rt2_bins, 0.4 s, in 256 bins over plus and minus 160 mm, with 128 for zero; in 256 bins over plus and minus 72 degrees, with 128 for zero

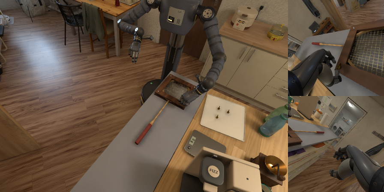R 508 -130 163, 36 10 -93, 90 24 38, 42, tips 15 18 124, 24 75 126, 6 75 126, -10 40 66, -22 39 59. L 612 333 52, 0 0 -100, -68 74 0, 12, tips 17 -27 107, 18 -66 108, 7 -44 74, -10 -40 66, -21 -39 60. Base. Camera 1412 364 967, -59 -26 -76, -47 88 7

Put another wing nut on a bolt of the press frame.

0 128 128 128 128 128 128 144 128 128 128 128 128 128 128 128 128 128 128 128 128 128 128 109 171 145 126 117 175 222 128 128 128 128 128 128 128 128 128 128 128 128 128 128 128 128 128 128
